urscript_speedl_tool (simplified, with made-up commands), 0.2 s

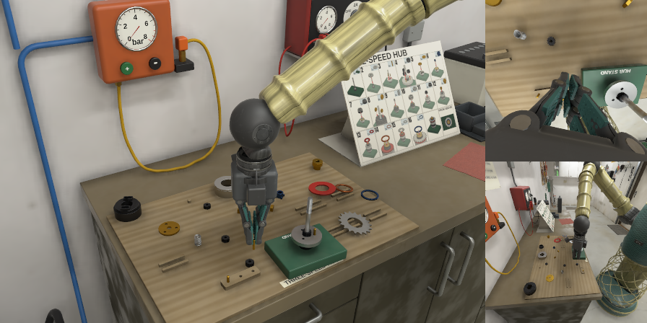R 24 567 700, 0 100 0, 100 0 9, 4. Camera 654, 0 51 86, 100 -1 0

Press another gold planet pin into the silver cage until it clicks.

speedl(in_tool([0.083, 0.073, -0.052, 0.01, -0.01, -0.71]), a=5)
rq_move(255)
